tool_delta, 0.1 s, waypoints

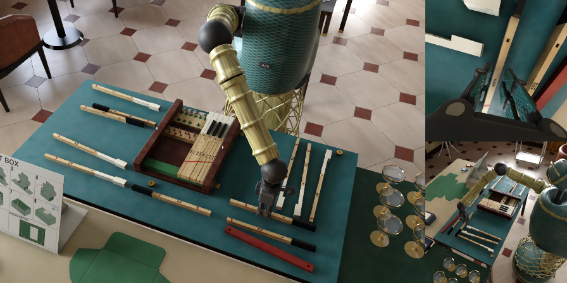R 220 1217 797, 0 100 0, -36 0 -93, 26. Base. Camera 2050, 2 73 68, 100 -2 0

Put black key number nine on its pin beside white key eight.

R499500504500500499500 B500500500
